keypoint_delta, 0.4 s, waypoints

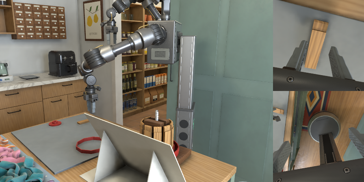R -184 40 1784, 0 100 0, 30 0 96, 110. L -306 479 1507, 0 100 0, 69 0 -73, 43. Base. Camera 563, 0 22 97, 100 0 0

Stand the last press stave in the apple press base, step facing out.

R498502504500500500500500500 L497500502502500500502500500 B500500500
